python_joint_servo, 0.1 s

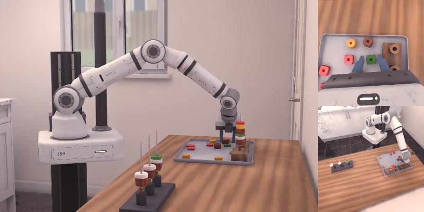R joints -75 56 72 37 56 74, 123 683 35, -47 16 -87, 34 94 -1, 42. Torso joints 510. Base. Camera 1973 -102 432, -96 25 -12, 25 97 0
arm.servo_j([-1.317, 0.971, 1.257, 0.640, 0.974, 1.285])
arm.gripper.move(0.042)
torso.move(0.510)
base.move(0.000, 0.000, 0.000)

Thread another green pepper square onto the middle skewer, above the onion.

arm.servo_j([-1.318, 0.991, 1.255, 0.647, 0.961, 1.269])
arm.gripper.move(0.039)
